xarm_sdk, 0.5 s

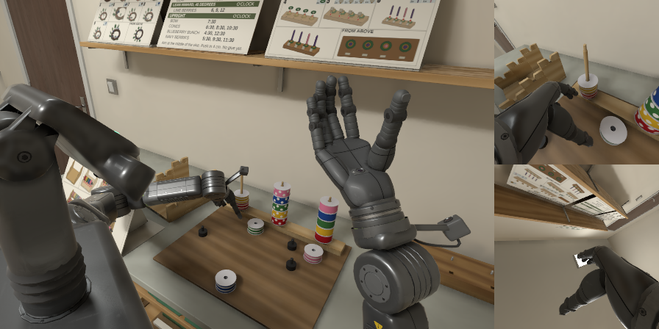R 367 -96 620, -7 7 99, 33 94 -5, 96, tips 15 -12 123, 21 106 124, 4 106 125, -13 107 122, -28 104 102. L 519 431 96, 43 -11 -90, -25 -97 0, 92, tips 15 7 125, 24 -99 126, 6 -100 125, -10 -41 63, -22 -40 57. Base. Camera 39 -307 692, 53 73 -43, 82 -58 2
right.set_servo_cartesian([367.0, -95.7, 619.8, -2.6, -5.3, -19.1])
right.set_gripper_position(850)
right.move_thumb(15.0, -12.1, 123.1)
right.move_index(21.1, 105.7, 124.2)
right.move_middle(4.0, 106.4, 125.3)
right.move_ring(-12.5, 106.7, 121.6)
right.move_little(-28.2, 104.4, 102.2)
left.set_servo_cartesian([519.3, 431.0, 96.5, -179.8, -26.4, -14.4])
left.set_gripper_position(811)
left.move_thumb(15.3, 6.9, 124.5)
left.move_index(23.9, -99.4, 125.6)
left.move_middle(6.2, -100.1, 125.0)
left.move_ring(-9.9, -40.7, 63.2)
left.move_little(-21.9, -40.3, 56.9)
base.move(0.0, 0.0, 0.0)

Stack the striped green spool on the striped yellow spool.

right.set_servo_cartesian([368.3, -96.0, 619.4, -2.7, -5.3, -19.1])
right.move_thumb(14.9, -12.0, 123.1)
right.move_index(21.1, 105.6, 124.2)
right.move_ring(-12.6, 106.7, 121.6)
right.move_little(-28.2, 104.3, 102.2)
left.set_servo_cartesian([568.6, 374.6, 76.9, -179.9, -27.8, -8.7])
left.move_thumb(15.4, 6.8, 124.5)
left.move_index(23.7, -100.3, 125.7)
left.move_middle(6.2, -100.6, 124.9)
left.move_ring(-9.8, -40.7, 66.4)
left.move_little(-21.5, -39.9, 58.3)
